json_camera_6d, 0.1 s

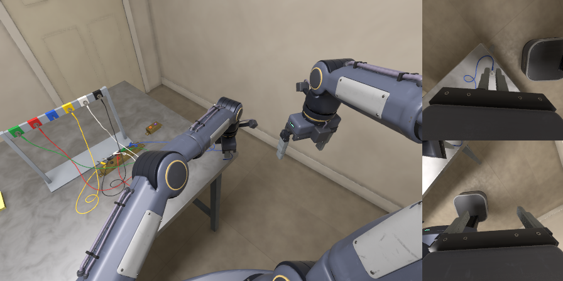R 242 25 614, 0 67 74, 97 -19 18, 110. L 59 46 865, 3 62 79, 8 78 -62, 14. Camera 1541, 0 -67 -74
{"right": {"position": [0.242, 0.025, 0.614], "rotation": [-0.260, -0.715, 0.649, 0.966, -0.192, 0.175], "gripper": 0.110}, "left": {"position": [0.059, 0.046, 0.865], "rotation": [0.996, -0.083, 0.027, 0.082, 0.782, -0.618], "gripper": 0.014}}

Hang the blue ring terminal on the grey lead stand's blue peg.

{"right": {"position": [0.242, 0.025, 0.614], "rotation": [-0.260, -0.716, 0.648, 0.966, -0.193, 0.174], "gripper": 0.110}, "left": {"position": [0.059, 0.048, 0.868], "rotation": [0.996, -0.083, 0.028, 0.082, 0.781, -0.618], "gripper": 0.014}}
